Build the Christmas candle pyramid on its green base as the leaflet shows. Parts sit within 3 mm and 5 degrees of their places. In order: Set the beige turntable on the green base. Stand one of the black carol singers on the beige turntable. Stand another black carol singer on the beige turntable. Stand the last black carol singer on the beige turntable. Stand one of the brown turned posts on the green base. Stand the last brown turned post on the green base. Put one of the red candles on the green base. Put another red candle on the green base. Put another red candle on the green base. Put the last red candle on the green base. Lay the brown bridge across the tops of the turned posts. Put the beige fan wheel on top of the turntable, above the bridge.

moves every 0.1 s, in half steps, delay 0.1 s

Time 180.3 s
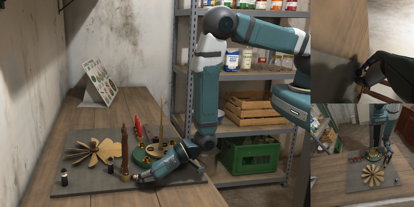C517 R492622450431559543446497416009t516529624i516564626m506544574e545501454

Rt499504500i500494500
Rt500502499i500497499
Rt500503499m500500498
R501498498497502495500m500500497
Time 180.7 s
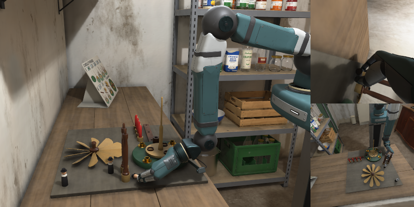C517 R492622450431559543446497416007t515531625i515561626m506544574e545501454

R502498499493506489500t501505499i501495499
R505496497487510481500m500500497
R507496498482514476500
R506494495479516473500
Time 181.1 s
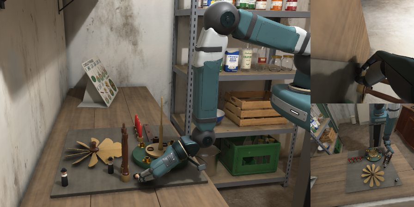C517 R493622449439568541441497419006t515531624i516561626m506544571e546498454

R505496497479520473500
R503496497478522475500
R503496497478522477500
R503496497477524479500
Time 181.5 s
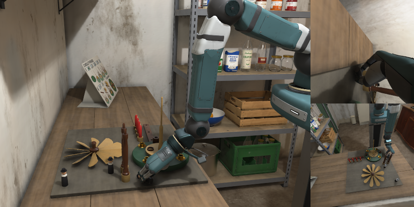C517 R495622449459583537430497429006t515531624i516560626m506544570e549491455

R501496498477526480500
R500498500476528482500
R500498500477528485500
R501498498477528485500
